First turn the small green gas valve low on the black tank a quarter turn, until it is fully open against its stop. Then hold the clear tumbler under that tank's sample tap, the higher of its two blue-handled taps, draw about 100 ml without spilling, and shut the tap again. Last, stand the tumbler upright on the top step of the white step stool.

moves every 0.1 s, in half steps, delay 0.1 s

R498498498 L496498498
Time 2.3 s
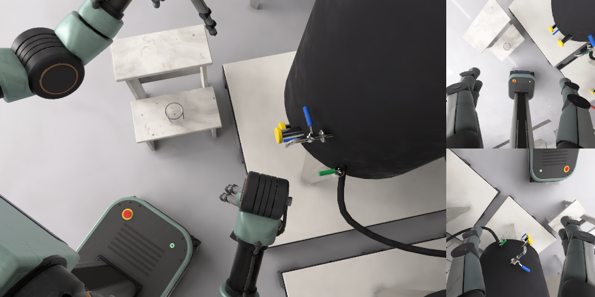C574 R524706274500600500416500555126t500425646i512574647m488574647e502675203 L485674382500600500584500446126t500575645i512426647m488426647e429640330

R498500498 L496500498
R496504498e498508504 L498504498e500504502
R496510500e498518506 L498512500e500510502
R498518500e498524504 L496518500e500518504
R498524500e500528504 L496524500e500526502
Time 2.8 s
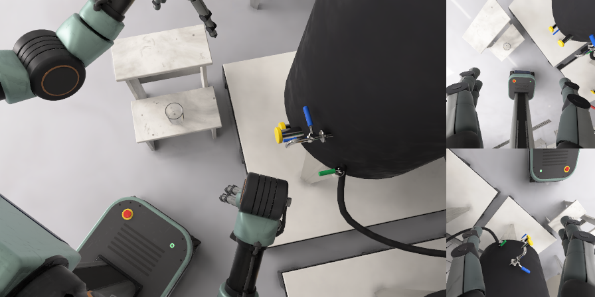C574 R524709274500600500416500555126t500425646i512574647m488574647e502678203 L485677382500600500584500446126t500575645i512426647m488426647e429643330

R498532498e500536502 L496532498e500532502
R498538498e500542504 L496538498e500538502
R498542498e498544504 L498542498e500540502
R496548500e494548504 L498548498e498542502
R496552500e492550502 L496552498e498546500
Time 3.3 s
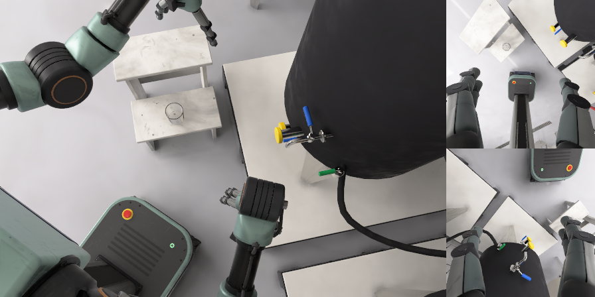C574 R524720274500600500416500555126t500425646i512574647m488574647e501688203 L485688382500600500584500446126t500575645i512426647m488426647e429653330

R498546500e494546502 L496548500e498544502
R498542498e498544502 L496542500e500540502
R498538498e500542502 L496538498e500540502
R498538498e500542502 L496538498e500540502
R498540500e498544504 L498542498e500540502
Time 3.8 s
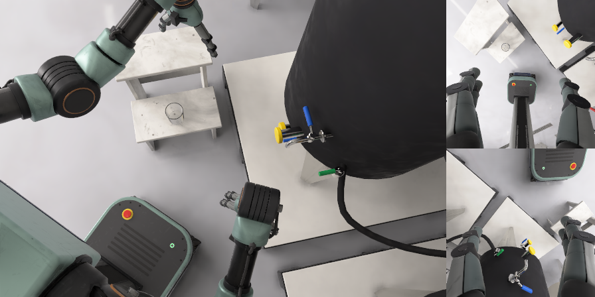C574 R524732274500600500416500555126t500425646i512574647m488574647e501700202 L485700382500600500584500446126t500575645i512426647m488426647e429665330

R498538500e500544504 L498540500e500538502
R498540500e500544504 L496540500e500540502
R498538498e500542502 L496536498e500540502
R498542498e498544502 L496542498e500542502
R498540498e498544502 L498542498e500540502
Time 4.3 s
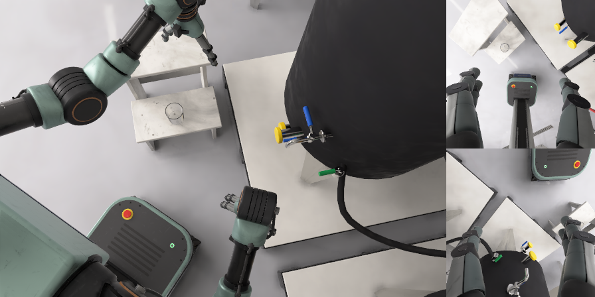C574 R524744274500600500416500555126t500425646i512574647m488574647e501711202 L485711382500600500584500445126t500575645i512426647m488426647e429676330

R498538500e498542504 L498540500e500538502
R498536500e500542504 L498536500e500538502
R498538498e500544504 L496538498e500540502
R498542498e498544502 L496542498e500542502
R498542498e498544502 L498542498e500542502
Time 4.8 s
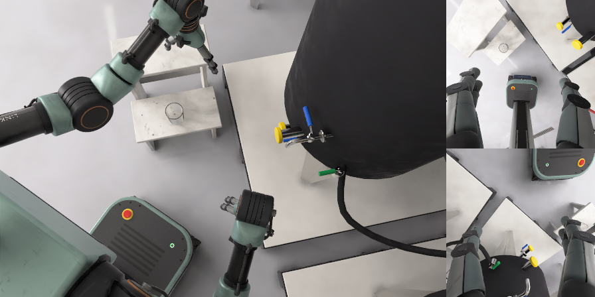C574 R524755274500600500416500555126t500425646i512574647m488574647e501722203 L485722382500600500584500446126t500575645i512426647m488426647e429687330

R498538500e500544504 L498538500e500538502
R498538500e500544504 L498538500e500540502
R498542500e498544502 L496542500e500542502
R498542498e498544502 L496542498e500542502
R498538498e500542502 L496538498e500540502
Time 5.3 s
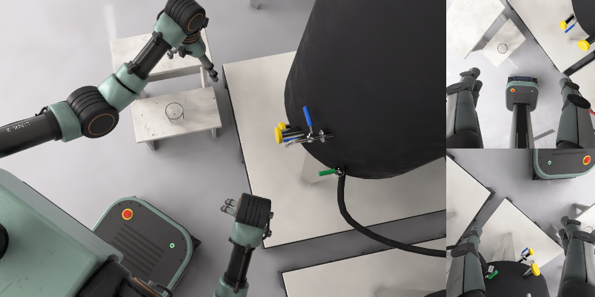C574 R524766274500600500416500555126t500425646i512574647m488574647e501733203 L485733382500600500584500446126t500575645i512426647m488426647e429698330

R498540498e498544502 L498540498e500540502
R498540500e498544504 L498540500e500540502
R498540500e498544504 L498542500e500540502
R498538500e500544504 L498538500e500540502
R498538498e500544502 L496538498e500542502
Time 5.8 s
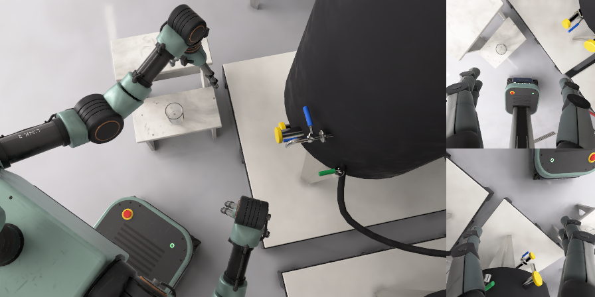C574 R524777274500600500416500555126t500425646i512574647m488574647e501744203 L485744382500600500584500445126t500575645i512426647m488426647e429709330

R498542498e498544502 L496542498e500542502
R498542498e498544502 L498544498e500542502
R498538500e500544504 L498538500e500540502
R498540500e500546504 L498540500e500542502
R498542500e498546502 L498542500e500542502
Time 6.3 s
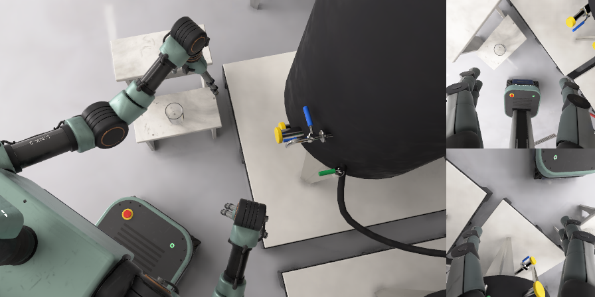C574 R524788274500600500416500555126t500425646i512574647m488574647e501756203 L485756382500600500584500445126t500575645i512426647m488426647e429721330

R498542498e498544502 L498542498e500542502
R498540498e500544502 L496540498e500542502
R498540500e500544502 L496540498e500542502
R500538500e500542504 L498538500e500540502
R500532500e504540504 L498534500e500536502
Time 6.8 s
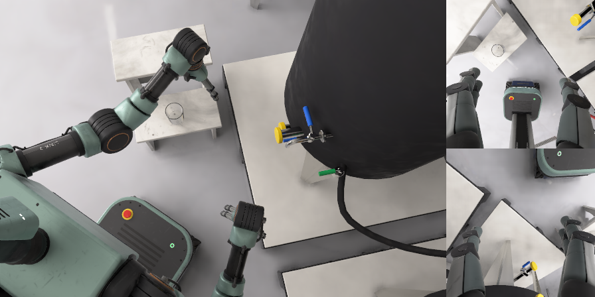C574 R524799274500600500416500555126t500425646i512574647m488574647e501767203 L485767382500600500584500445126t500575645i512426647m488426647e429732330

R498526498e506538504 L498528500e502534504
R498520498e504528502 L498518500e500524502
R498512500e500518502 L498512498e500514502
R498506500
hold
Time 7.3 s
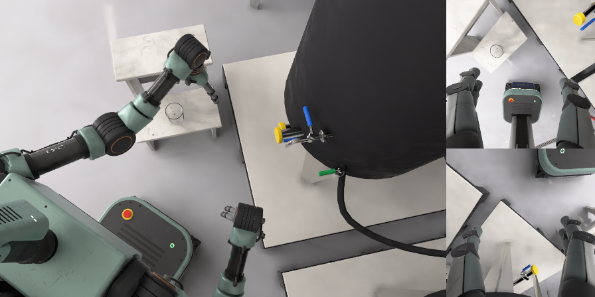C574 R524804274500600500416500555126t500425646i512574647m488574647e502773203 L485772382500600500584500446126t500575645i512426647m488426647e429738330

hold
hold
R512496507504502494500t500505500i500495500m500495500 L495502512504500494500t500497500i500502500m500502500
R527492518507506490500t500512500i500488500m500488500 L490504527509500485500t500494502i500505502m500505502
R544488529513510483500t500511500i500489500m500489500 L483506543513502479500t500497500i500503500m500503500
R556484535517514479500t500509499i500490499m500490499 L477508552516502475500t500495501i500504501m500504501
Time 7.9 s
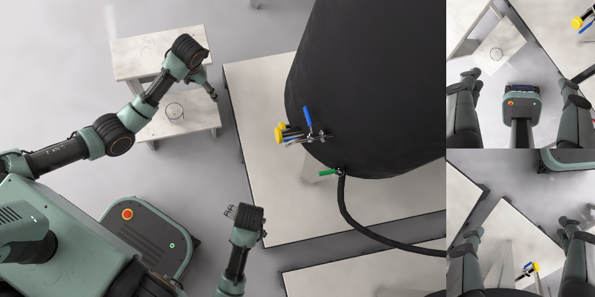C574 R528804277505600503418502557114t500434646i512565647m488565647e503773204 L484773385506600504584497445125t500571646i512429647m488429647e426743331

R565482538518516475500t500507499i500490499m500490499 L473512554520502471500t500501499i500500499m500500499
R569478540518516473500t500506500i500489500m500489500 L469514550522504471500t500496501i500502501m500502501
R569476538520514473500t500506500i500488500m500488500 L465516546522506471500t500502499i500499499m500499499
R568474536522514473500t500507500i500487500m500487500 L462516540524506472500t500502499
R566474536522514473500t500508500i500488500m500488500 L458518529524506472500
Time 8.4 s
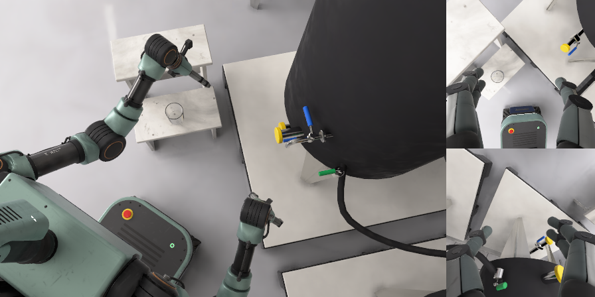C574 R546799287528594518428509569087t500444646i512548647m488548647e507771206 L477776399532592521579486440121t500569646i512431647m488431647e413758329

R566474534522514473500t500508500i500488500m500488500 L455518521526506472500
R562474532522514473500t500509500i500488500m500488500 L453518511526506472500i500499500m500499500
R560474532524514472500t500509500i500488500m500488500 L452516503526508474500
R558474530524514472500t500509500i500488500m500488500 L447516493526508474500
R558474530524514474500t500511500i500495500m500495500 L443514484526508474500
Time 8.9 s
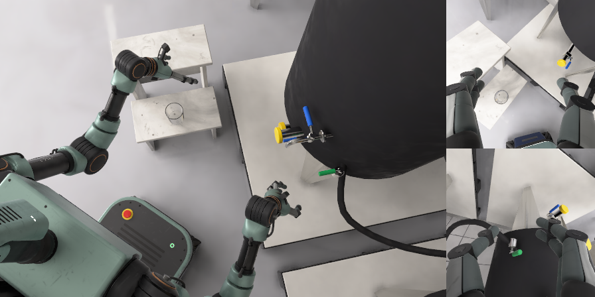C574 R564792297552580531440509579055t500458646i512530647m488530647e507772209 L466780403554575539571483432125t500571645i512429647m488429647e392774320

R554476531524514474500t500512500i500495500m500495500 L440508474526508474500
R554476535524514474500t500512500 L436506468526508474500
R548476535523512477500t500502500 L431498462526508474500
R544476535521512479500t500508498i500492498m500492498 L427490456528510474500
R534480530517510483500t500502500i500499500m500499500 L425478457529510476500
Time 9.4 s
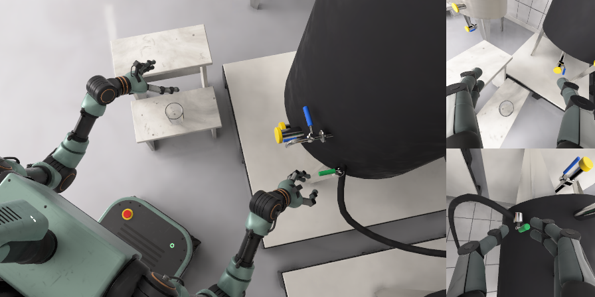C574 R580785307573557538452503588033t500471645i512522646m488522646e504775217 L448781395573546550561487422125t500571645i512429647m488429647e359782307

R521484523511506489500t500509498i500495499m500495499 L426468463529508478500
R509490511508504494500t500501501i500503501m500503501 L434458472529508480500
Rt500501501 L445454481527508484500
L461458490523508489500
R500500498 L478470497516506493500
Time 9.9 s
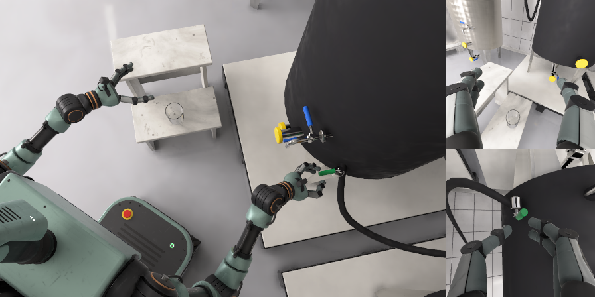C574 R583783310577551539455500589029t500476646i512522647m488522647e502776220 L433771388582524552554496416125t500571645i512429647m488429647e324769306

L490482499
L496492498504500500500
hold
hold
hold
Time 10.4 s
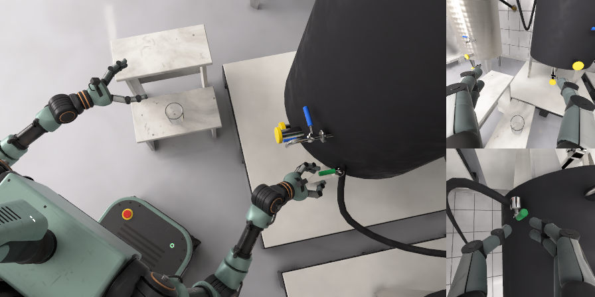C574 R583783310577551539455500589029t500476646i512523647m488523647e502776220 L431768388583519552553500415125t500571645i512429647m488429647e321767308

hold
L498498500
R500496498
hold
L498498498
hold
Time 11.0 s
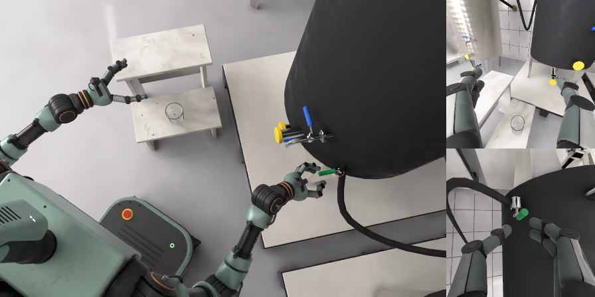C574 R583783310577551539455500589029t500476646i512523647m488523647e503776220 L431768388583519552553500415125t500571645i512429647m488429647e321766308

R498498498
R502502500
R510506503
R521512509
R529520514
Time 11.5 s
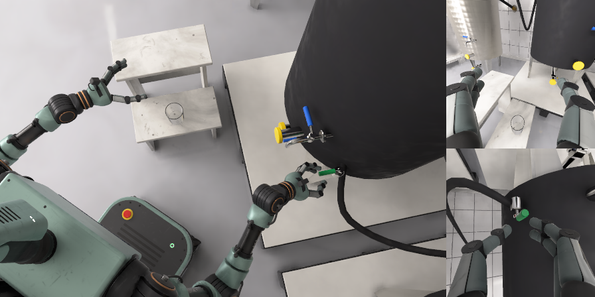C574 R585784311577551539455500589029t500476646i512523647m488523647e503776221 L431768388583519552553500415125t500571645i512429647m488429647e321766308

R535526518
R539526518
R535520508500492500500
R523512489500480500500
R516504473500470500500
